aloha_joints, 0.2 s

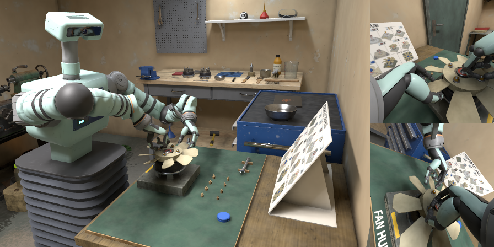R joints 104 47 -91 129 75 -74 107, 396 0 134, 0 0 -100, 85 52 0, 1, tips 13 30 91, 16 48 92, 6 38 53. L joints 38 42 -23 114 92 -78 62, 462 75 120, -25 -59 -76, -92 40 0, 19, tips 13 -17 104, 13 -61 105, 5 -36 63. Torso joints 246. Base. Camera 885 -912 583, -37 87 -32, 93 37 -4
[0.668, 0.726, -0.400, 1.993, 1.602, -1.361, 1.088, 0.24, 0.013, -0.017, 0.104, 0.013, -0.061, 0.105, 0.005, -0.036, 0.063, 1.823, 0.829, -1.593, 2.259, 1.302, -1.294, 1.869, 0.01, 0.013, 0.030, 0.091, 0.016, 0.048, 0.092, 0.006, 0.038, 0.053, 0.246, 0.000, 0.000, 0.000]

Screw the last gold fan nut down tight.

[0.670, 0.726, -0.400, 1.990, 1.604, -1.362, 1.087, 0.20, 0.013, -0.019, 0.104, 0.013, -0.058, 0.104, 0.005, -0.036, 0.063, 1.822, 0.827, -1.597, 2.257, 1.300, -1.301, 1.881, 0.00, 0.017, 0.047, 0.080, 0.019, 0.033, 0.081, 0.006, 0.038, 0.052, 0.246, 0.000, 0.000, 0.000]
